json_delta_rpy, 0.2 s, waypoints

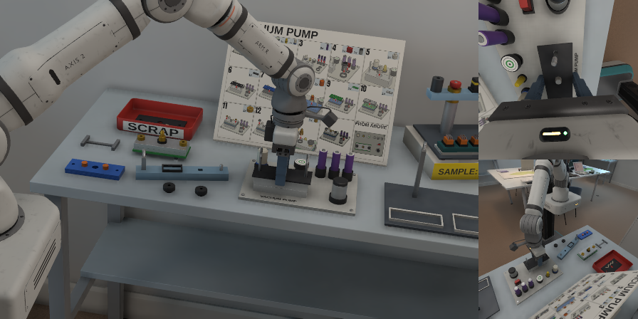R 451 -522 50, 1 0 -100, -100 9 -1, 55. Base. Camera -1063 -479 863, 89 3 -46, 7 -99 7

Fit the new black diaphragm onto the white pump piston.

{"arm": {"position": {"x": 0.1, "y": 0.0, "z": -0.2}, "grip": 0.41}}
